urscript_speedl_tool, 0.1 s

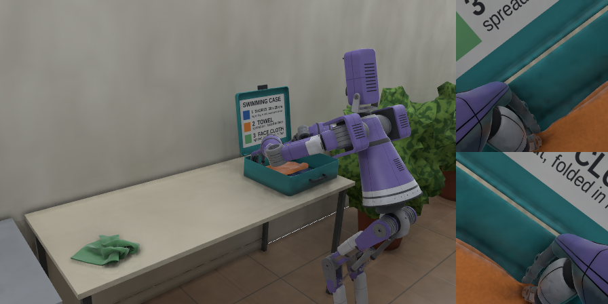R 392 869 2351, 0 100 0, -63 0 77, 0, tips 16 43 123, 23 58 126, 4 56 125, -12 55 122. L 206 870 2193, 0 100 0, 64 0 -77, 1, tips 15 -41 123, 21 -58 125, 4 -57 124, -13 -57 121. Base. Camera 922, 1 33 94, 100 -3 0

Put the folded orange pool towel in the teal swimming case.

speedl(in_tool([0.006, -0.009, 0.001, 0.00, 0.00, 0.00]), a=5) # right
rq_move(217) # right
set_thumb([-0.008, -0.065, 0.005]) # right
set_index([-0.015, 0.049, 0.002]) # right
set_middle([-0.005, 0.056, 0.005]) # right
set_ring([0.000, 0.038, 0.000]) # right
speedl(in_tool([0.001, 0.011, 0.008, 0.00, 0.00, 0.00]), a=5) # left
rq_move(211) # left
set_thumb([0.004, 0.042, 0.003]) # left
set_index([0.008, -0.028, 0.000]) # left
set_middle([0.000, -0.046, 0.004]) # left
set_ring([0.000, -0.029, -0.001]) # left
set_base([0.000, 0.000, 0.00])
